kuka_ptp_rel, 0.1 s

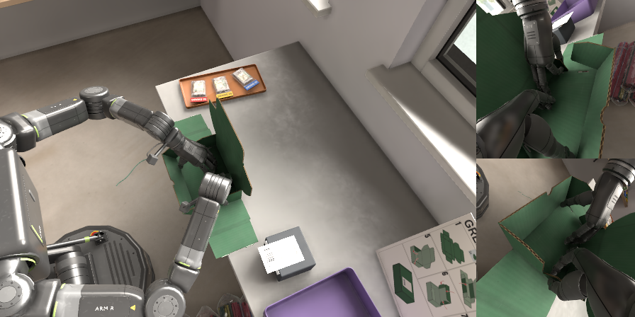R joints 84 24 -59 78 70 -84 -49, 628 -108 794, 28 -31 -91, 4 95 -31, 39, tips 20 45 122, 22 58 122, 3 141 113, -16 133 108, -28 100 105. L joints 77 29 -61 97 58 -71 16, 578 43 780, 1 0 -100, -73 68 0, 95, tips 17 9 124, 21 -106 124, 5 -96 127, -13 -107 122, -28 -104 102. Torso joints 146. Base. Camera 480 -507 1817, 21 45 -87, 92 -40 1

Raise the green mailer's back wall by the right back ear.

R: GRIP(24.4)
L: PTP_REL {A1 -0.21, A2 0.20, A3 -0.02, A4 0.79, A5 -0.24, A6 -0.19, A7 0.53}
L: GRIP(96.0)
L: SET_thumb({thumb_x -0.9, thumb_y 2.2, thumb_z -0.4})
L: SET_middle({middle_x -1.0, middle_y -1.7, middle_z 0.0})
